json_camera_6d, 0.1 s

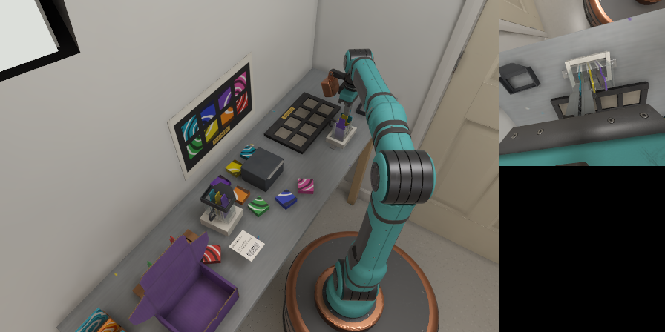R 376 -208 1388, 5 63 77, -58 65 -49, 2. Base. Camera 1073, -5 -64 -77
{"arm": {"position": [0.376, -0.208, 1.388], "rotation": [0.811, 0.427, -0.401, -0.584, 0.646, -0.492], "gripper": 0.002}, "base": [0.000, 0.000, 0.000]}

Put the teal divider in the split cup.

{"arm": {"position": [0.376, -0.195, 1.403], "rotation": [0.811, 0.427, -0.401, -0.584, 0.646, -0.492], "gripper": 0.000}, "base": [0.000, 0.000, 0.000]}
